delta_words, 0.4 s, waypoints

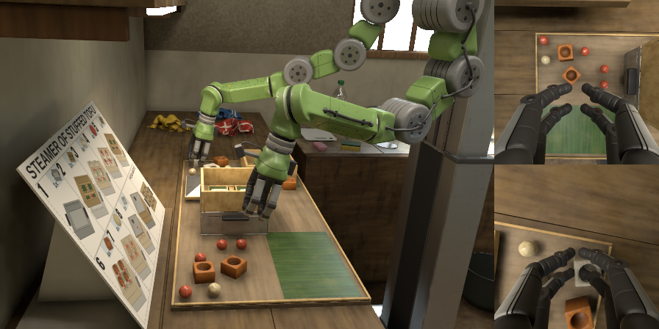R -170 542 1553, -27 96 2, -30 -11 95, 3, tips 18 -9 147, 18 11 146, -18 10 147, -18 -10 147. L 35 427 892, -29 96 -3, -10 1 100, 13, tips 18 15 146, 18 -15 146, -18 -15 146, -18 14 147. Base. Camera 1369, 1 34 94, 100 -4 0

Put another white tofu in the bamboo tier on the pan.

R up 6 close 3t500505500i500495499m500493498r500505498 L down 1 tipaway 0 open 1t500500500i500500500r500500500 B500500500
